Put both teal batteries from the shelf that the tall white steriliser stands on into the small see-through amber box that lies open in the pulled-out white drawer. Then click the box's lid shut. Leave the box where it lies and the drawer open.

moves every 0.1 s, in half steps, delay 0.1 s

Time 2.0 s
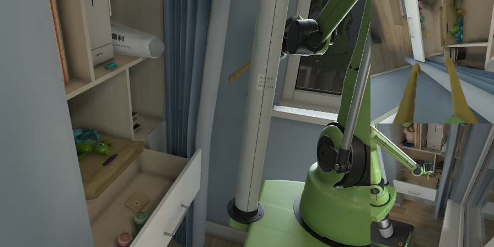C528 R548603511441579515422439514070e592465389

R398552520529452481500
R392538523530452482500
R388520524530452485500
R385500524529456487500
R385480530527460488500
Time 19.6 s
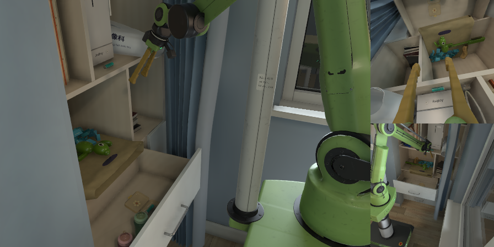C528 R456592525451585521461500408070e565472412

R427440539501498501500
R408468540501496499500
R408490537
R423500529500498500500
R440508521
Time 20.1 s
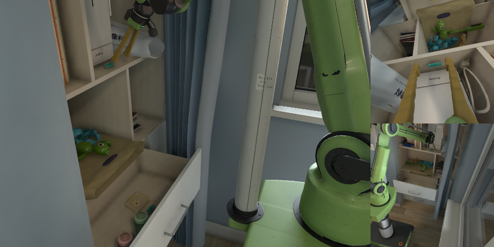C528 R439581534451585520463500407070e557476419

R457516516
R479508507
R493500498
hold
hold
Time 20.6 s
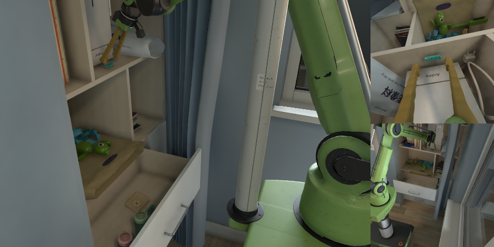C528 R429583538451585519463500407070e550480424

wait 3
R499500496
hold
hold
R499500499
R496508498
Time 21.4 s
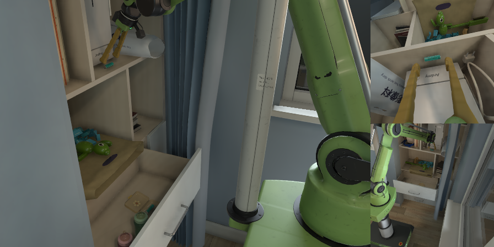C528 R429583538450585520463500407070e551480424

R493518498500502500500
R492522500500504500500
R492522500
R493518498500502497500
R494512497500502497500
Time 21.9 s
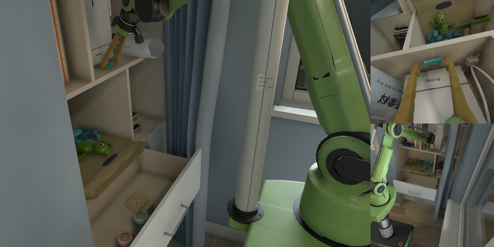C528 R428588538451585520461500408070e548482426

R496506496500502500500
hold
hold
R499498499500500500472
hold
hold
